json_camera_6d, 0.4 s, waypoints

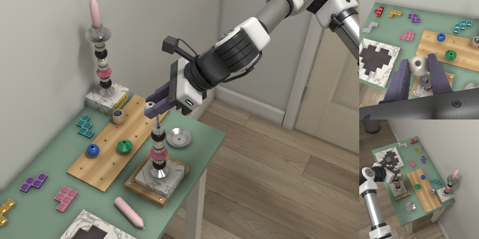R -57 -27 954, -72 44 53, 3 -75 66, 26. Camera 977, 1 -66 -75
{"arm": {"position": [-0.057, -0.027, 0.954], "rotation": [-0.692, -0.492, -0.529, 0.030, -0.751, 0.659], "gripper": 0.026}}

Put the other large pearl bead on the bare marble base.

{"arm": {"position": [-0.044, -0.023, 0.960], "rotation": [-0.692, -0.492, -0.529, 0.030, -0.751, 0.659], "gripper": 0.020}}
